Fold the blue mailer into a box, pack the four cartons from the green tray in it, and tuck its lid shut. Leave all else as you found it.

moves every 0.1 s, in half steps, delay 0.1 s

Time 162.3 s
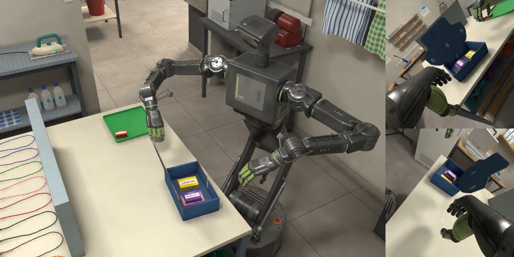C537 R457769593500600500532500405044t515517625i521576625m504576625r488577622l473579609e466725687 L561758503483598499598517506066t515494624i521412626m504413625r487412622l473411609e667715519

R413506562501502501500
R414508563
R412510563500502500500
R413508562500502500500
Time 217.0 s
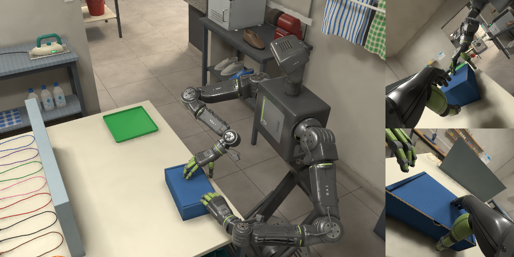C537 R509781532474596490410472466096t515488623i521607623m503612624r487607622l472604602e501726607 L522775486467574558536567435063t515494624i521413625m504419625r487412621l473413609e617756442

R500472503i500497501m501489502 L499484501
R500472503m501490502 L501490501
Rm500500501
R503496503500500500500i501501500m500504499
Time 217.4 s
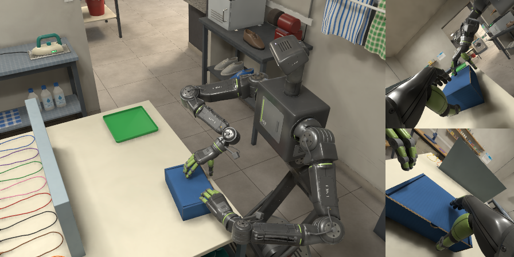C537 R509777533476597491410474466096t515488623i521604625m504601627r487606622l472604602e500724608 L521773485467574558536567435066t515494624i521413625m504413625r487412621l473413609e617755441

hold
Rm500503499 L500498503
hold
hold
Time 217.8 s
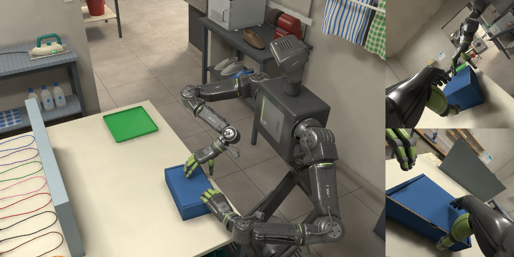C537 R509777533476597491410474466096t515488623i521605624m504605625r487606622l472604602e500724608 L521773485467574558536567435066t515494624i521413625m504413625r487412621l473413609e617755441

L500498506
hold
hold
hold
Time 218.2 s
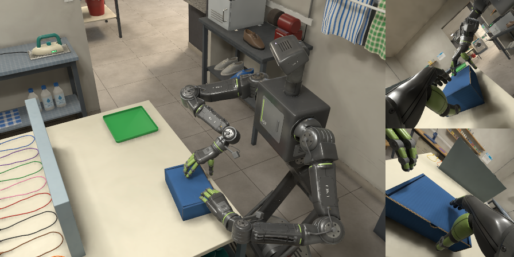C537 R509777533476597491410474466096t515488623i521605624m504606626r487606622l472604602e500724608 L521773486467574558536567435066t515494624i521413625m504413625r487412621l473413609e617755441

R504474504500500497500t500504501i500495501m500496500r500496500l500497502 L509486484497500497500
R502450511502496493500 L519474461493498495500
R488444540503488492500t500504501i500494501m500496500r500496500l500497502e496446568 L529462442490498495500
R472450571505478493500t500503501i500498500m500501500r500496500l500497502 L533456435489498494500
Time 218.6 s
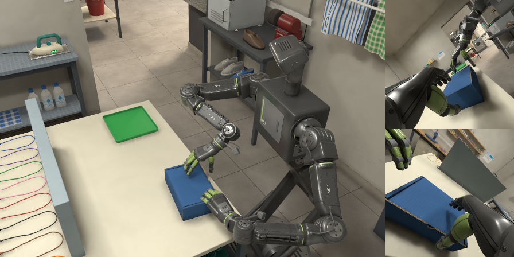C537 R509771534479597492410478463095t515492624i521600625m504602625r488602622l472601604e499718614 L524770480468577556538564433066t515494624i521413625m504413625r487412621l473413609e620750438

R461462591502472496500t500509502i499497501m500499500 L529458442489498494500e523450474
R455476599500468497500t500503500i499500500m500497500 L524468457490498495500
R453482601502468496500t500509502i500496501m500497500 L513482478
R452482596502468496500t500518501i500490501m500495500
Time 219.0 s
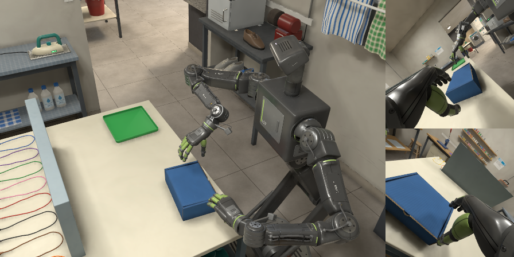C537 R499763556485598490421482442085t515498625i521597626m504600625r488599622l472599605e511710651 L530762468471582549542557430066t515494624i521413625m504413625r487412621l473413609e624742434

R457484584500472497500t500497499i500502499m499500500
R467486568499478499500t500502500i500501500m500498500
R481492539500488500500t500487498i500507499m500501500
hold
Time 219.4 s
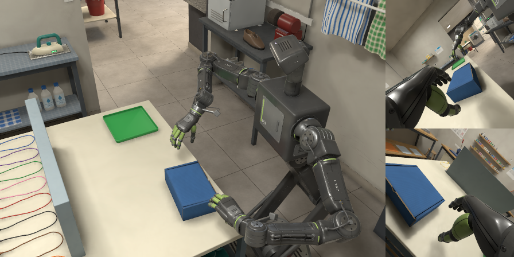C537 R492761570488599488430483430080t515502626i521596626m504598625r488599622l472599605e526709669 L529762468471582550542558430066t515494624i521413625m504413625r487412621l473413609e624742434

Ri500502499
hold
L503498500
hold
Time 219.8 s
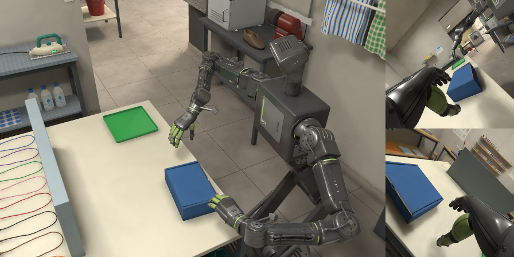C537 R492761570488599488431483430088t515496625i521598625m504598625r488599622l472599605e526709669 L529762467471582550542558430066t515494624i521413625m504413625r487412621l473413609e624742434

R504496502
R504496502
hold
R501498501499498501500
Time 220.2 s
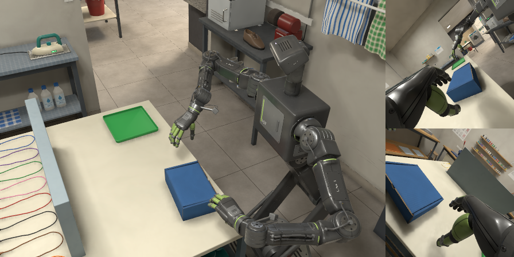C537 R492760570488599488431483430088t515496625i521598625m504598625r488599622l472599605e526709669 L529762467471582550542558430066t515494624i521413625m504413625r487412621l473413609e624742434

hold
R501500501500500500500
hold
R503498500
